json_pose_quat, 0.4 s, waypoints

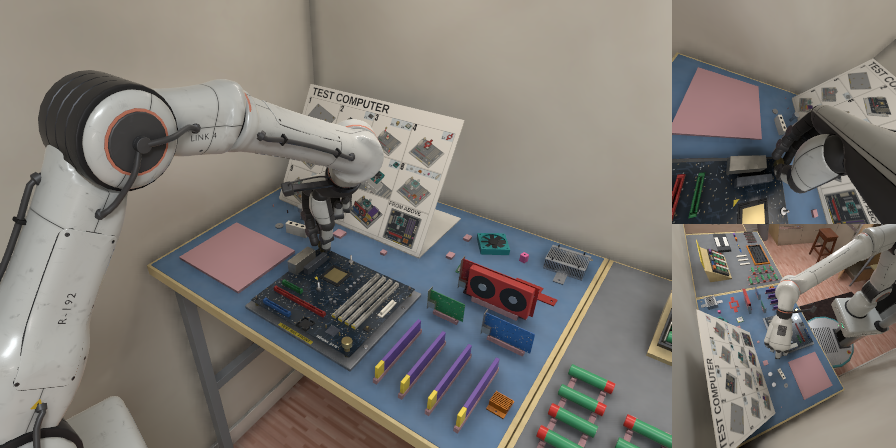R 648 255 53, -2 0 -100, 31 95 -1, 4, tips 18 53 176, 35 77 178, 9 80 178, -14 57 87, -30 57 78. Base. Camera 165 -453 667, 49 67 -56, 79 -61 -4
{"arm": {"position": [0.648, 0.255, 0.053], "rotation": [0.008, -0.157, -0.988, 0.002], "gripper": 0.004, "thumb": [0.018, 0.053, 0.176], "index": [0.035, 0.077, 0.178], "middle": [0.009, 0.080, 0.178], "ring": [-0.014, 0.057, 0.087], "little": [-0.030, 0.057, 0.078]}, "base": [0.000, 0.000, 0.000]}

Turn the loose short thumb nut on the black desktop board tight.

{"arm": {"position": [0.649, 0.256, 0.055], "rotation": [-0.002, -0.410, -0.912, -0.003], "gripper": 0.000, "thumb": [0.027, 0.077, 0.167], "index": [0.032, 0.067, 0.174], "middle": [0.008, 0.068, 0.172], "ring": [-0.015, 0.059, 0.080], "little": [-0.030, 0.059, 0.073]}}
